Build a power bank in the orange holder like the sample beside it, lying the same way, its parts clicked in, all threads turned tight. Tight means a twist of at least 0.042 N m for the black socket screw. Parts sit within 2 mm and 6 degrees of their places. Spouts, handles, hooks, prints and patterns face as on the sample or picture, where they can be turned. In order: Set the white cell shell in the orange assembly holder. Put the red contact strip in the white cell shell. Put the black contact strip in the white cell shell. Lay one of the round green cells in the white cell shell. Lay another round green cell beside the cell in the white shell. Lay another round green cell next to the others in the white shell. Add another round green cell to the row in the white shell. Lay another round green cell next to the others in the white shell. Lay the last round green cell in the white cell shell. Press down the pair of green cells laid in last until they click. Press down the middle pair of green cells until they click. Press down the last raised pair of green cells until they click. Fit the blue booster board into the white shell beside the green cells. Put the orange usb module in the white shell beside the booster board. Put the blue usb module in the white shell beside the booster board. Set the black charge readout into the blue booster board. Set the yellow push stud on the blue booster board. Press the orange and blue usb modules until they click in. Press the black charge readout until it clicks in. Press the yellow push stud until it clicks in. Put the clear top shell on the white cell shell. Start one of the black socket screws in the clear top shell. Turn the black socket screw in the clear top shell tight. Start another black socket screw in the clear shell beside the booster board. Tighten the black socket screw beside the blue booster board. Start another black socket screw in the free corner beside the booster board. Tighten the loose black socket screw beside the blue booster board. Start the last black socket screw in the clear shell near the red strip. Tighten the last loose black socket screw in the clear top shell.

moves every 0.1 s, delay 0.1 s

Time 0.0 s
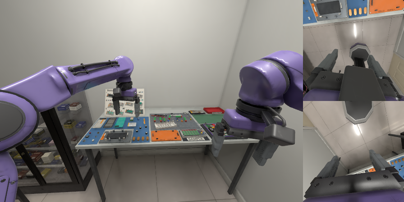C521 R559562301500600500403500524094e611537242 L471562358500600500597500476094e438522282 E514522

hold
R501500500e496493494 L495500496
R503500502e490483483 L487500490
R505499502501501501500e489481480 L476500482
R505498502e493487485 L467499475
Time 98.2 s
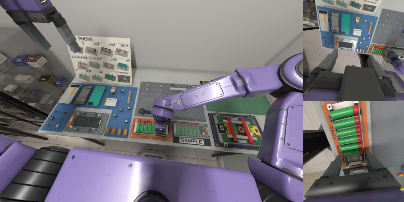C558 R511634292500600500509500600056e587542292 L426548332500600500599500488094e386527265 E507558

R500500500500500500489
hold
hold
R498500500
R493501500
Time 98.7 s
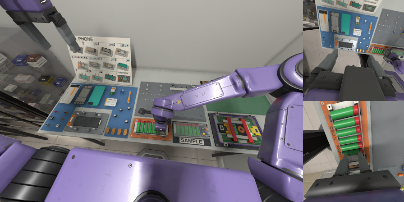C558 R511634292500600500509500600030e587542292 L426548332500600500599500488094e386527265 E507558

R490502500
R489504501
R492506501
R496509500
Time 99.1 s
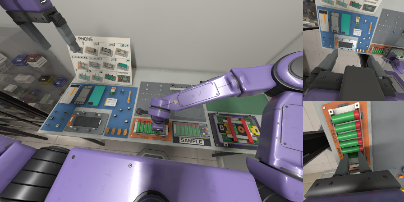C558 R508635293500600500509500600030e584543294 L426548332500600500599500488094e386527265 E507558

R499512500
R501513500
R501514500
R501514500
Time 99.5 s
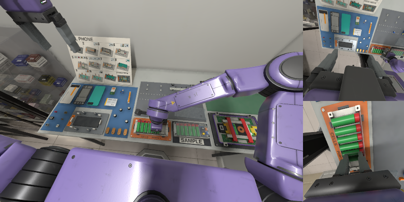C557 R507638293500600500509500600030e582545295 L426548332500600500599500488094e386527266 E507558

R500511500
hold
hold
R501506500
R500501500
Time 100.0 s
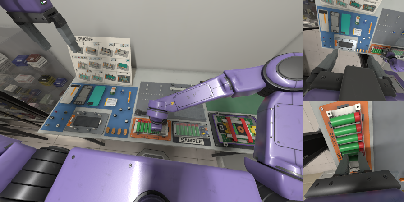C558 R507638293500600500509500600030e582545295 L426548332500600500599500488094e386527266 E507558

R499495500e499494498
R496489500
R486488501
R476492501
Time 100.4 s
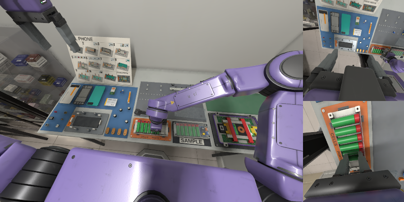C558 R505635293500600500509500600030e580543294 L426548332500600500599500488094e386527265 E507558

R473498502
R476502503
R485506502
R493509501
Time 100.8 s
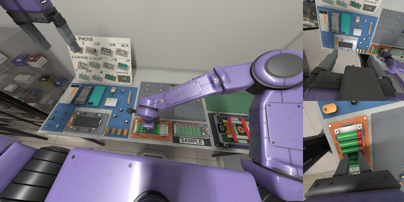C558 R498635294500600500509500600030e574544296 L426549331500600500599500488094e387527265 E507558

R499512499
R501513500
R501515500
R501514500
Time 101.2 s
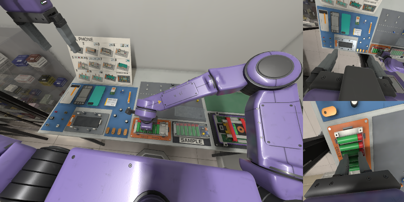C558 R496638294500600500509500600030e571545298 L426549332500600500599500488094e386527266 E507558

R501511500
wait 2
R501507500
R501502500
R500495500
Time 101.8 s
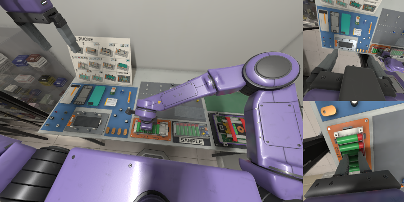C558 R496638294500600500509500600030e571546298 L426549332500600500599500488094e386527266 E507558

R496489500
R486488501
R477493502
R473498502
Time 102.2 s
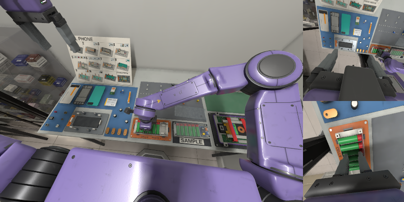C558 R493635294500600500509500600030e568545298 L426548332500600500599500488094e386527266 E507558

R476502502
R484505502
R493509501
R499512500
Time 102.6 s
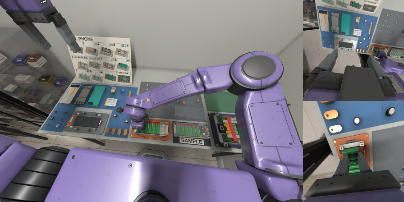C558 R486636295500600500509500600030e562547298 L426549332500600500599500488094e387527265 E507558

R501513500
R501515500
R501516500
hold
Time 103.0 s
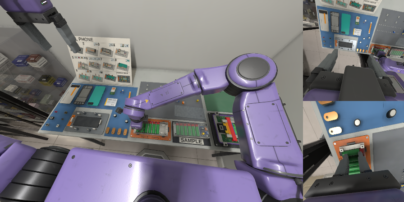C557 R485638295499600501509500600030e561548300 L426549332500600500599500488094e386527266 E507558

hold
hold
R501506500500500499492
R502501500
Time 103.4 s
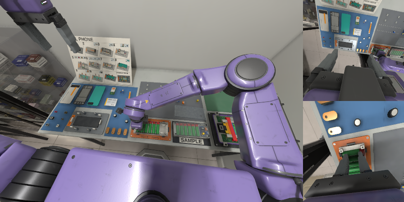C557 R485638295499600500509500600025e561548299 L426549332500600500599500488094e386527266 E507558

R503491502
R506481504
R517479512
R530485522
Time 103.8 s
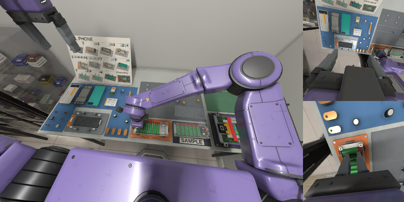C558 R488633296500600500509500600022e565545298 L426549332500600500599500488094e387527265 E507558

R545494533
R554499541
R560502546
R561502546500499500500
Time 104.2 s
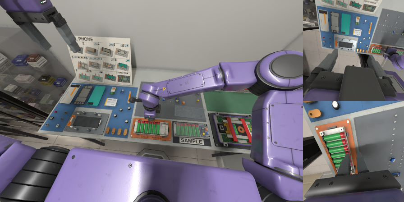C558 R505632310500600500509500600022e581544295 L426549331500600500599500488094e386527265 E507558

R562502546
R561502546
R561502547500500499500
R561502547
